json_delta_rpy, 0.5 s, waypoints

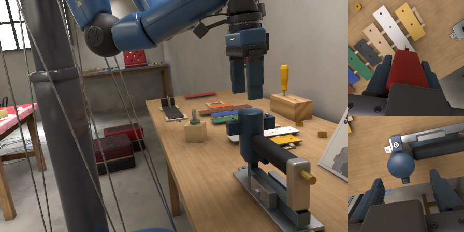R 498 -246 215, -1 0 -100, 36 -93 0, 76. L 528 14 290, 11 -5 -99, -41 -91 0, 46. Base. Camera 483 -848 328, -23 94 -25, 97 21 -11

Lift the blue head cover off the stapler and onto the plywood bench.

{"right": {"position": {"x": 7.4, "y": 10.9, "z": -17.7}, "rotation": {"roll": 0.3, "pitch": -0.3, "yaw": 0.2}}, "left": {"position": {"x": 13.7, "y": 67.6, "z": -10.8}, "rotation": {"roll": 0.3, "pitch": 0.6, "yaw": 0.1}, "grip": 0.39}, "base": {"forward": 0.2, "left": -0.1, "turn_left": 0.0}}
